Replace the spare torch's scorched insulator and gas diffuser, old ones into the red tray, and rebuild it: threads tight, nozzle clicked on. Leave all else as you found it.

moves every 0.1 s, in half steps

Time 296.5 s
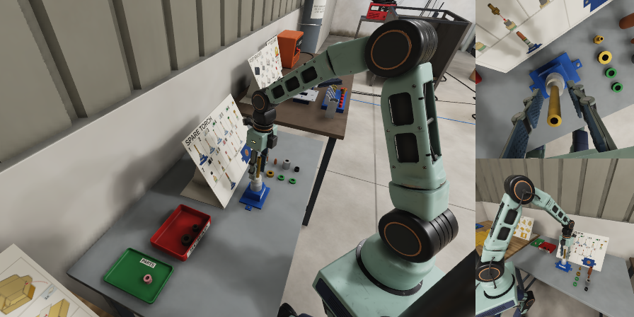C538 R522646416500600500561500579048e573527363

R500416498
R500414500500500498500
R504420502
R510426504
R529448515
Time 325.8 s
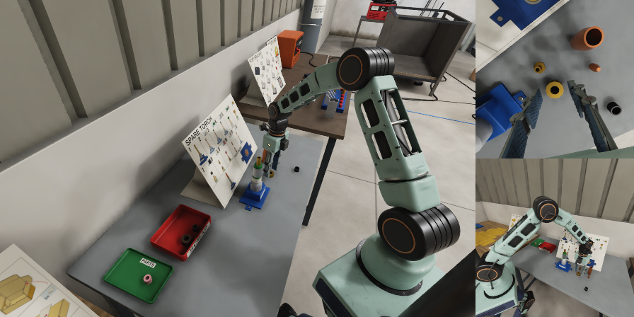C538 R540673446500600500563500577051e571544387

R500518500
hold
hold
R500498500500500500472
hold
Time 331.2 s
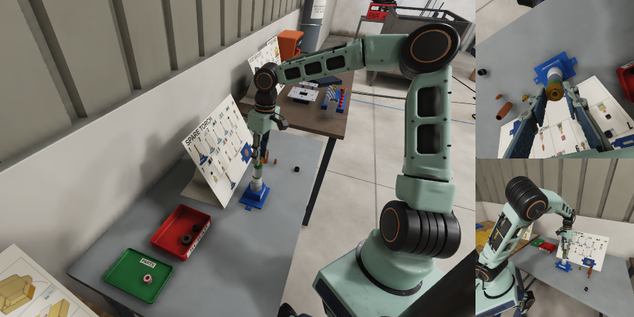C538 R522631416500600500441500419032e597533380

R500512500
R500504500500508502500
R500502502500550502500
R500502502500594500500
R500502502500614500500
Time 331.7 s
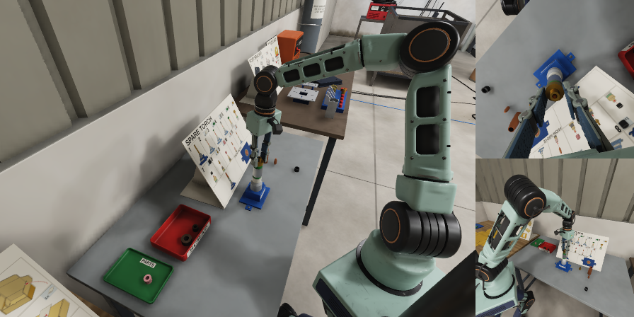C538 R522633416500600500417500445032e594531377

R500502502500618500500
R500502502500618500500
R500502500500618502500
R500502500500618502500
R500502500500620500500
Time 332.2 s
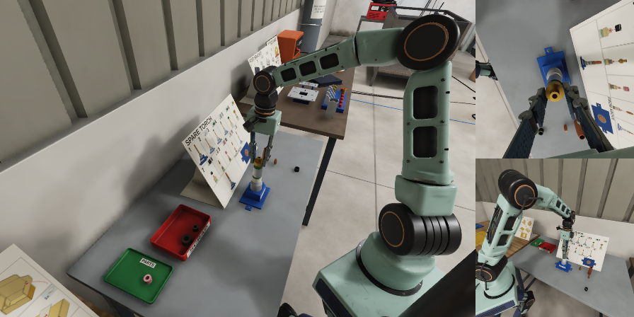C538 R522634416500600500413500549032e587527369

R500502500500618500500
R500502500500616500500
R500502500500616500500
R500502500500618500500
R500502500500618502500
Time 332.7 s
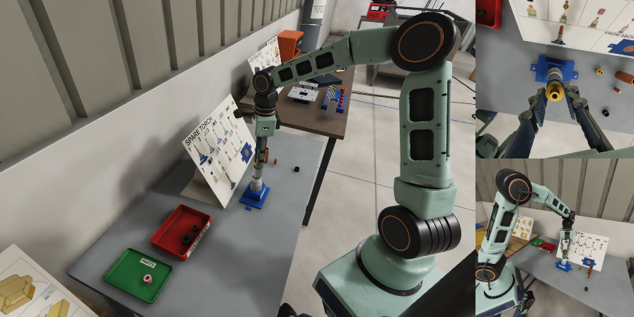C538 R522634416500600500505500600032e582525364

R500502500500618502500
R498502500500618500500
R498502500498618500500
R498502500498616502500
R498502500500616502500
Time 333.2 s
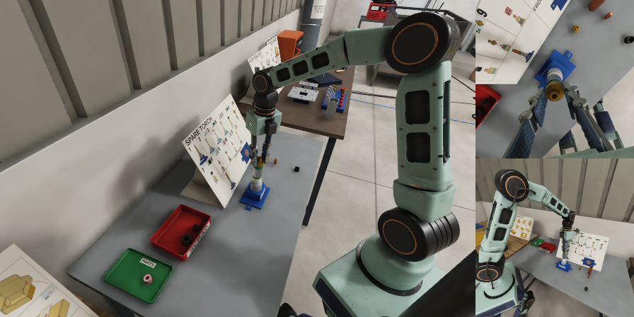C538 R522634416500600500591500541032e578524360

R498504500500616502500e492498494
R498504500500618502500
R498504500498616502500
R498504500500618502500
R498504500500618502500
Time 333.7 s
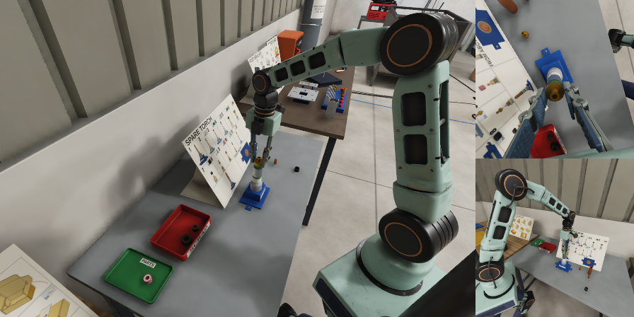C538 R522634416501600500578499438032e575524357

R498504500500618502500
R498504500500618502500
R498504500500618502500
R498504500500618502500
R498504500500610502500
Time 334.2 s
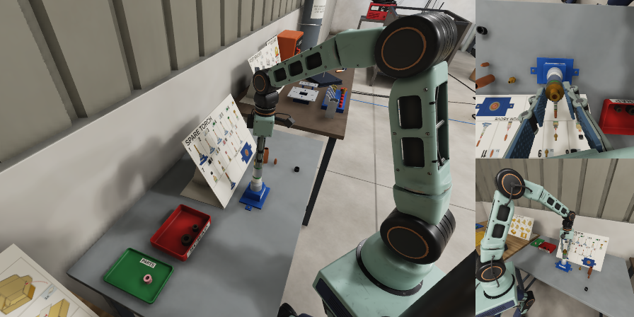C538 R522634416500600500480500402032e571524354

R498504500500582500500
R498504500500552500500
R498504500500538500500
R498504500500534500500
R498504500498532502500e486502493
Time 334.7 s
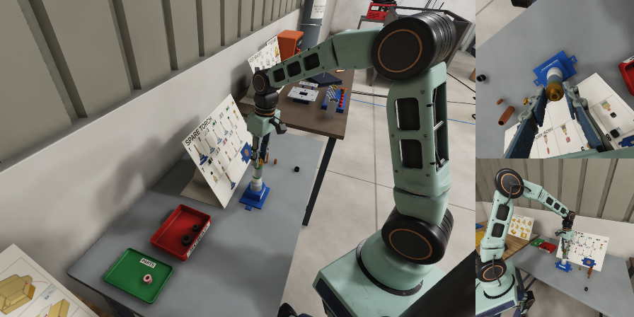C538 R522634416500600500432501426032e569524353

R498506500498532500500e463506476
R498506500500530500500e448510464
R498504500500518500500
R498506500500506500512e484504491
hold
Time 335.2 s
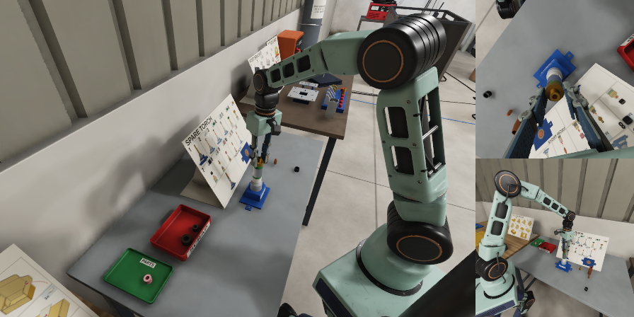C538 R522634416500600500418500442032e562525347

hold
R500500500
R500498500500492500500
R498500500500452500500
R500500500500412500500
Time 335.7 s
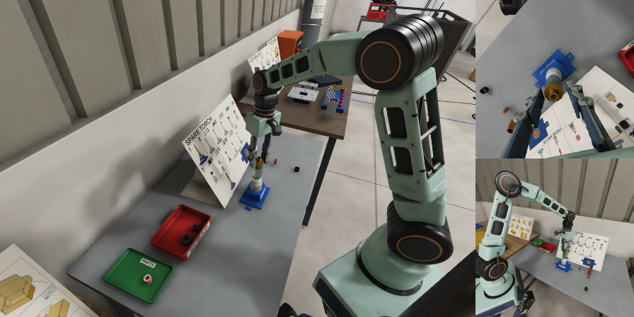C538 R522634416500600500428500431044e562525348

R502500500502392500500
R500498500502388500500
R500498500500390500500
R500500500500390500500
R500500500500388500500
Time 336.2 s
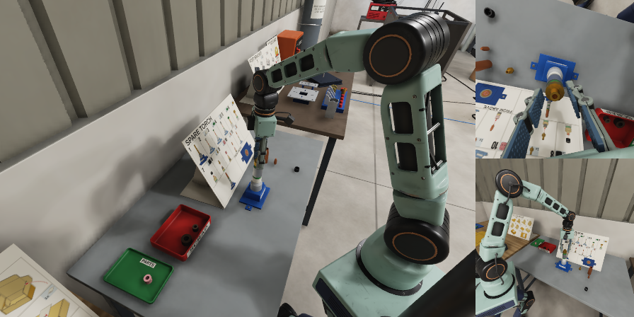C538 R522634416500600500512500401044e566524350

R502500500502390500500
R500500500502388500500
R500500500500388500500
R500500500500390500500
R502500500500390500500
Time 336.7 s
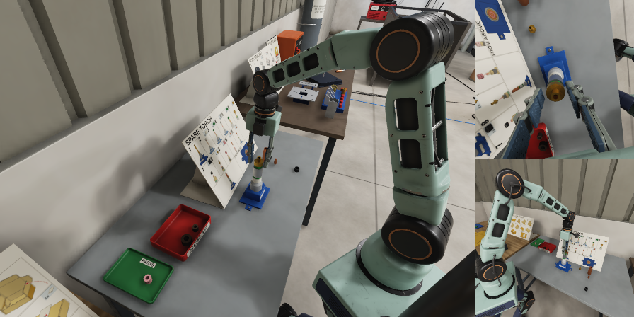C538 R522634416500600500592500461044e569524353

R500500500502390500500
R500500502502388500500
R500500500500388498500
R500498500500388498500
R500500500500388500500
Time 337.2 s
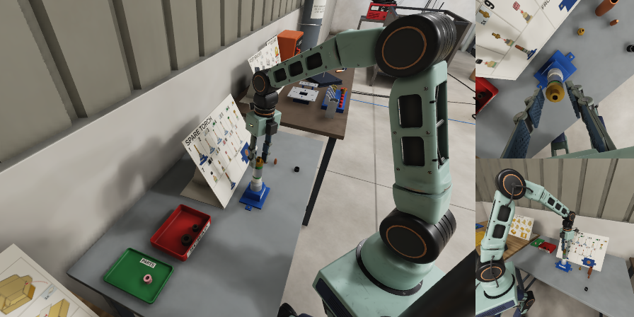C538 R522634416500600500574500567044e573524356

R502500500502386500500
R502500500502390500500
R500500500500390500500
R500500500500390500500
R500500500500388500500
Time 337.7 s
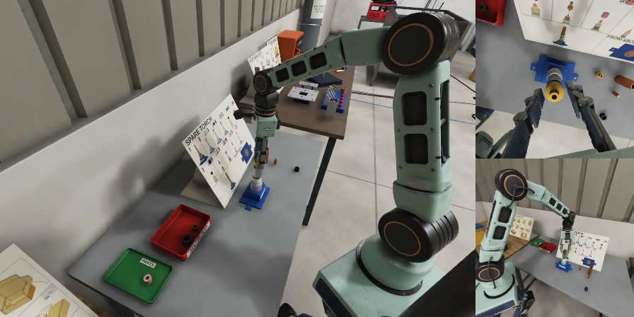C538 R522634416500600500478500597044e576524359

R500500498502388498500
R500500500502390498500
R500500500500388500500
R500500502500390500500
R500500500500388500500
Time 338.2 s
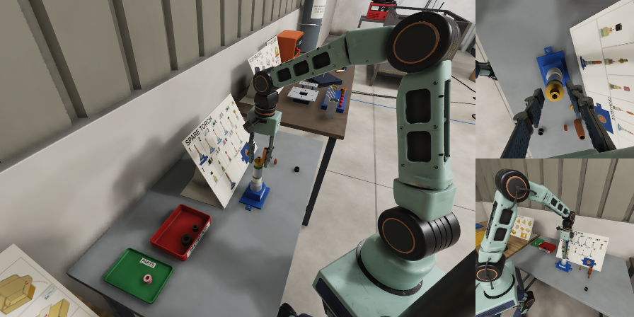C538 R522634416500600500405500530044e579524362

R500500500500388500500
R502500500500388500500
R502500500502398500479
R500500500502436500500
R498500500500476500500
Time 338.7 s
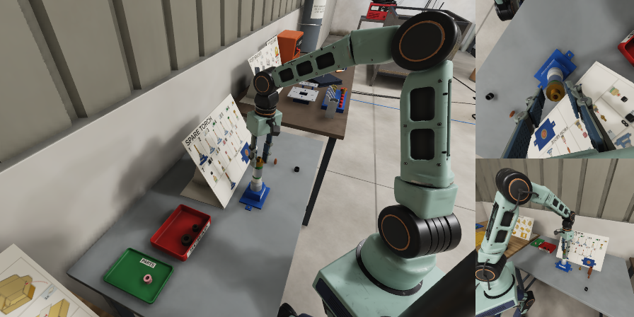C538 R522634416500600500418500443037e583525365

hold
hold
hold
hold
hold
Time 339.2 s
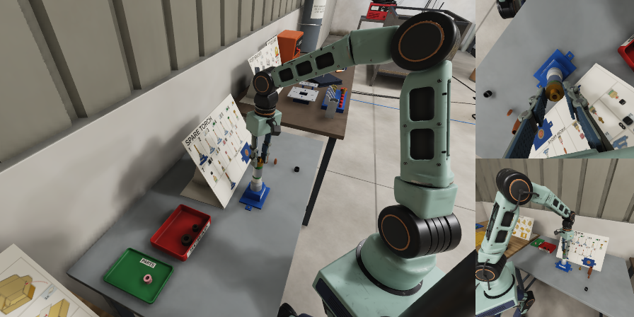C538 R522634416500600500419500442032e583525365

R502500502500546500500
R502500502500594500500
R500500500500612500500
R500500500500612502500
R500500500500610502500
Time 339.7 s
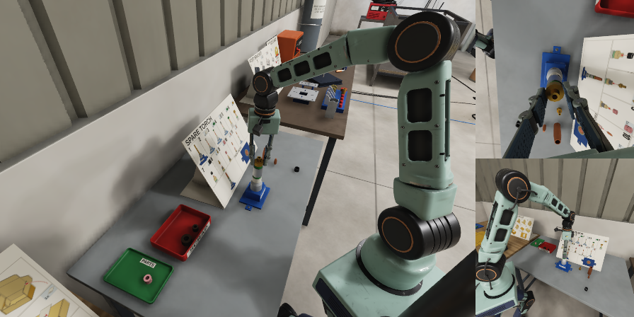C538 R522634416500600500401500513032e580524362

R500500502498612502500
R500500502498612502500
R500500500500612502500
R500500500500614500500
R500500500500612500500
